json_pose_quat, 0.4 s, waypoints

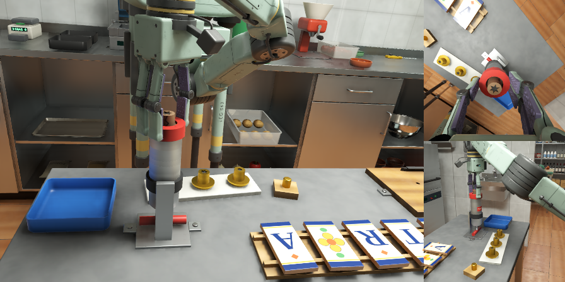R 723 -192 205, 0 0 -100, 55 -84 0, 56. Camera 1184 -294 386, -85 33 -41, 32 94 9
{"arm": {"position": [0.723, -0.192, 0.205], "rotation": [0.001, 0.958, 0.286, 0.001], "gripper": 0.056}}

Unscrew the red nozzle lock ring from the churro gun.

{"arm": {"position": [0.723, -0.193, 0.203], "rotation": [0.001, 0.755, 0.655, 0.002], "gripper": 0.047}}
